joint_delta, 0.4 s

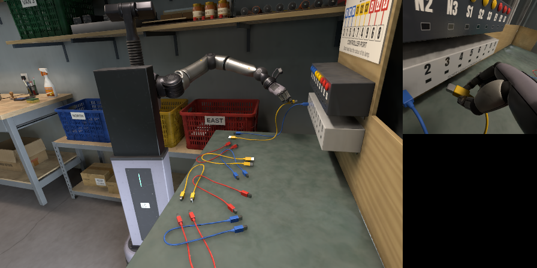R joints 114 33 -89 91 35 -24 88, 41 -723 211, -4 -62 -79, -99 -10 12, 3, tips 11 28 103, 13 49 104, 6 38 52, -8 36 46. Torso joints 735. Base. Camera -1060 -458 521, 91 14 -39, 12 -99 -7

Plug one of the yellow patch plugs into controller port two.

R450574532401504485536497t505521492i504480491m500500500r500500500
